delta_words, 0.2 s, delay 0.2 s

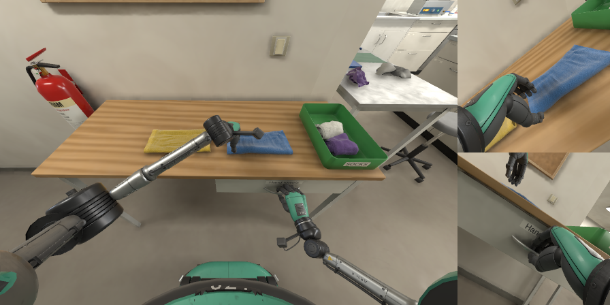R 217 601 293, -16 68 71, -5 -73 68, 2, tips 16 43 121, 21 60 125, 4 59 124, -12 59 122, -28 61 109. L 27 431 422, 13 98 13, -15 15 -98, 47, tips 15 -16 124, 21 -78 126, 4 -78 126, -13 -78 121, -28 -81 109. Base. Head 0 43. Camera 1316, 0 75 66, 100 0 0

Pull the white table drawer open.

R up 1 tipaway 0 close 2t502525487i499481492m500493497r500497500l500496500 L right 0 open 1t500500500i500500500m500500500r500500500l500501500 B500500500
